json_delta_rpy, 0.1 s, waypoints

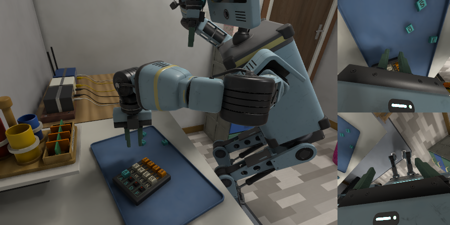R 363 37 325, 0 0 -100, 0 -100 0, 110. L 514 424 65, 0 2 -100, -95 -32 0, 25. Base. Camera 341 932 467, 11 -87 -48, -99 -14 2

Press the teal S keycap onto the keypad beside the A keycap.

{"right": {"position": {"x": 0.1, "y": -0.1, "z": -0.1}}, "left": {"position": {"x": 3.4, "y": -104.4, "z": -8.6}, "rotation": {"roll": -0.3, "pitch": 0.4, "yaw": -35.2}}, "base": {"forward": -0.3, "left": 0.1, "turn_left": 0.0}}
